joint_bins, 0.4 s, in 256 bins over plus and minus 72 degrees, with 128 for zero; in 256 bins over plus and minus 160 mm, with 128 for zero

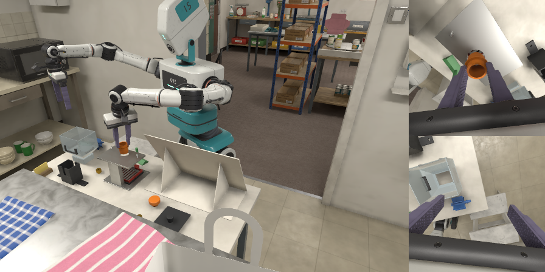R joints 117 40 -113 55 -71 98 -168, 570 -380 278, 0 0 -100, 0 -100 0, 128. L joints 106 27 -101 93 -68 74 145, 467 40 185, -3 -24 -97, 99 -13 0, 38. Torso joints 318. Base. Camera 889 1083 810, -57 -66 -48, -76 66 0

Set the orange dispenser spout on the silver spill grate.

128 128 128 128 128 128 128 255 126 128 127 129 126 126 128 1 128 128 128 128
